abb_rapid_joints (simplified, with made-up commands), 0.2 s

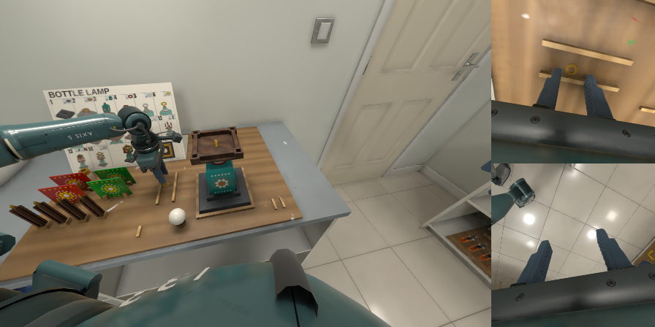R joints 106 73 -78 108 -76 114 -23, 379 -361 271, 0 1 -100, 88 -47 0, 63. L joints 90 72 -99 104 -91 81 -34, 428 375 60, 0 -1 -100, -91 -41 1, 32. Torso joints 322. Base. Head 12 43. Camera 111 17 476, 72 15 -68, 21 -98 0
T_ROB_R: MoveAbsJ [106.4,72.7,-78.3,108.4,-75.6,113.7,-22.7], v10, fine, tool0;
T_ROB_R: g_MoveTo 62.6;
T_ROB_L: MoveAbsJ [90.5,71.7,-99.5,103.5,-91.4,80.9,-34.0], v10, fine, tool0;
T_ROB_L: g_MoveTo 32.2;
Set_torso [322.4];
Set_base [0.0,0.0,0.0];
Set_head [12.0,42.9];

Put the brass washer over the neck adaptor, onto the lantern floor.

T_ROB_L: MoveAbsJ [90.5,71.9,-99.5,104.0,-91.7,80.7,-33.6], v10, fine, tool0;
Set_base [0.1,-0.2,0.0];
